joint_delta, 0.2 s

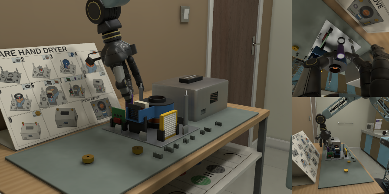R joints -4 45 2 81 -12 66 58, 784 21 112, -20 -18 -96, 68 -73 0, 18, tips 0 -21 174, 30 99 175, 0 21 177, -30 95 176. Torso joints 521. Camera 14 625 339, 73 -64 -24, -66 -75 -1

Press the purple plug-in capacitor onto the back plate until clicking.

R500507498503499486501485t500535481i500500500m500447465r500500500
